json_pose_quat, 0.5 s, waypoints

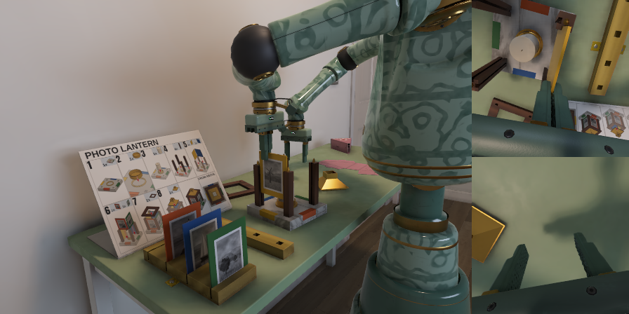R 400 -326 86, 1 1 -100, 97 -23 0, 62. L 400 62 188, 0 -1 -100, 44 90 -1, 2. Base. Camera 128 904 394, 39 -89 -23, -92 -39 -5
{"right": {"position": [0.400, -0.326, 0.086], "rotation": [0.002, -0.786, -0.619, -0.005], "gripper": 0.062}, "left": {"position": [0.400, 0.062, 0.188], "rotation": [0.001, -0.226, -0.974, 0.003], "gripper": 0.002}, "base": [0.000, 0.000, 0.000]}

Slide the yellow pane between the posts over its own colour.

{"left": {"position": [0.399, 0.062, 0.145], "rotation": [0.000, -0.226, -0.974, 0.004], "gripper": 0.000}}
